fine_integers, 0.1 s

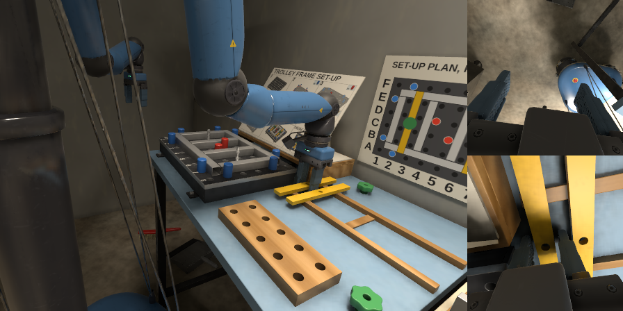R 427 -336 21, 0 -1 -100, -41 -91 0, 37. L 433 464 132, 0 0 -100, 0 -100 0, 94. Base. Camera -244 -519 331, 78 52 -34, 58 -81 9
42727,-33574,2094,30669,-6542,62,3672,43326,46411,13167,31415,1,-8,9400,0,0,0

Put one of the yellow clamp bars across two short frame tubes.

42722,-33574,2101,30670,-6543,59,1372,43325,46423,13160,31416,3,-8,9400,0,-12,-2
